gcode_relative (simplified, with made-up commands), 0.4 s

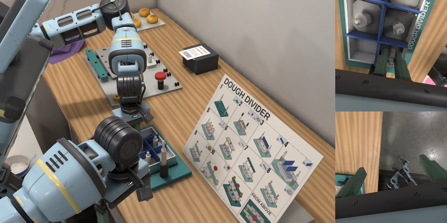R 468 -363 1058, 0 0 -100, -64 -77 0, 110. L 436 80 881, 0 -1 -100, -87 -49 0, 15. Base. Camera 577 -953 1789, -2 79 -61, 100 2 -1

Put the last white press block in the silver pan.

T2 G91 G1 X0.1 Y-0.6 Z0.6 A0.0 B-0.1 C0.2 S29.9
